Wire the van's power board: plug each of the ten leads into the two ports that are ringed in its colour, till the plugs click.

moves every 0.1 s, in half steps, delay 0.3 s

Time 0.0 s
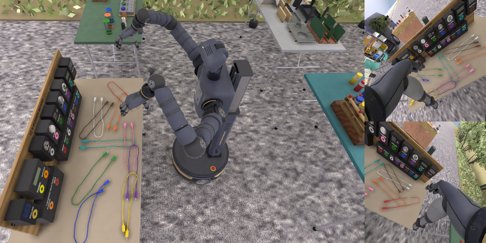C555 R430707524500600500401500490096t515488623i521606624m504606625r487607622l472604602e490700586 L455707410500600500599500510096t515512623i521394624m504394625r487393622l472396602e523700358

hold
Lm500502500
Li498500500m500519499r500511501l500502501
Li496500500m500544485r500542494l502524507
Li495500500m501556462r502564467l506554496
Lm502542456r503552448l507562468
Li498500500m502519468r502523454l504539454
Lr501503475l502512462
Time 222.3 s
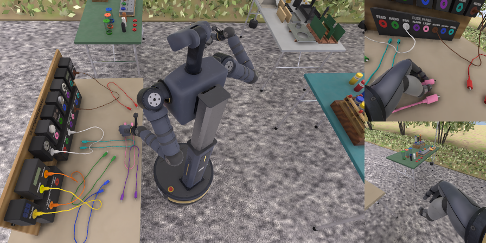C555 R547733575449585485471500596013t515527624i516567626m506543574r490540566l478539560e623739511 L418814455484571569597500523004t516468625i516441627m507456574r490460566l479461560e503756373

Lm500500497
Li503519492m500500497r500500497
Lt501480492i501522490m500500497r500499497l500500498
Lt501474489i502528486m500500497l500500498
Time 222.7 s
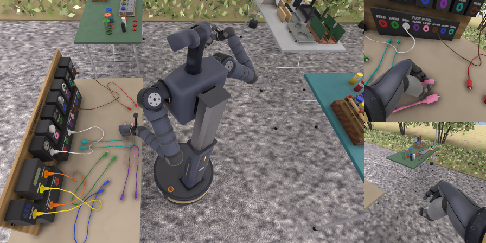C555 R547733575449585485471500596013t515527624i516567626m506543574r490540566l478539560e623739511 L418814455484571569597500523002t516466624i516442626m507456571r490460562l479461557e503756373

Lt502473489m500500497r500499498l500499498
Lm500500497r500499498
Ll500499499
hold
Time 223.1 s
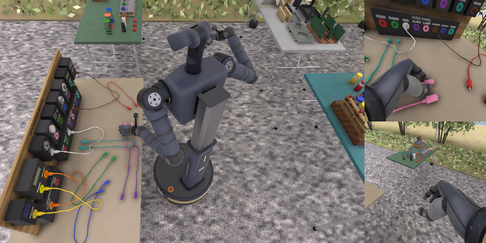C555 R547733575449585485471500596013t515527624i516567626m506543574r490540566l478539560e623739511 L418814455484571569597500523002t516466624i516442626m507456567r490460559l479461554e503756373

Li505528486m500499499r499499499l500499499
hold
L500500498
L500496500
L499490504
L499482512t502479492i504522490r500499499l500499499
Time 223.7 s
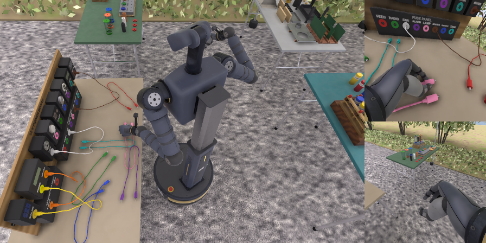C555 R547733575449585485471500596013t515527624i516567626m506543574r490540566l478539560e623739511 L418814455484571569597500523002t516466624i516442626m507455563r490458556l478459551e503756373

L498468534t500487496i502514495m500500499e472508495
L494454558e442518494
L491450580t501487496e417532505
L490450592e402540522
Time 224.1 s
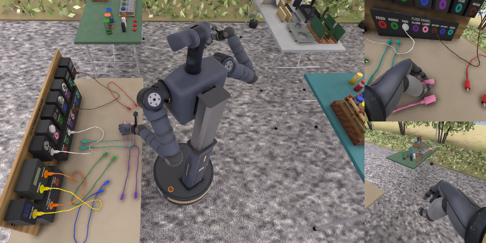C555 R546733575449585485471500596013t515527624i516567626m506543574r490540566l478539560e623739511 L418812456484571569597500523002t516466624i516442626m507455563r490458556l478459551e503756372

L489452598t502485495i503515494m500500501e398542540
L489454598t501482494i503518493e415542562
L487456600t502480493i504521492e422538576
L487456600t501487496i502514495e432534587
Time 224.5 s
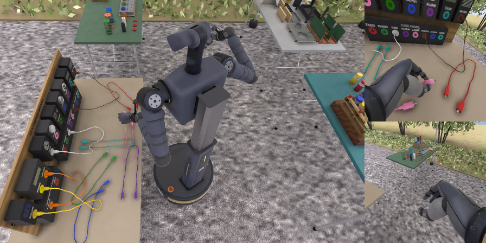C555 R546733575449585485471500596013t515527624i516567626m506543574r490540566l478539560e623739511 L416801474484571569597500523003t516466624i516442626m507455562r490457555l478458550e487762374

L487456600e429524592
L485456599t504487496e436518598
L481456598e429508598
L481454598e437500600
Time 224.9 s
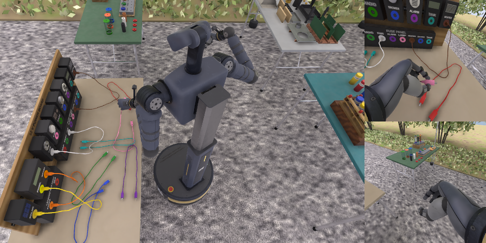C555 R547733575449585485471500596013t515527624i516567626m506543574r490540566l478539560e623739511 L413791496484571569597500523002t514466624i520442626m507455563r490457555l478458550e470770389

L477450595t502485495i502515494e433488599
L476450593t501486496i502513495e428478596
L468446585t501485495i502515495e429470590
L459444577500496500500e440464587
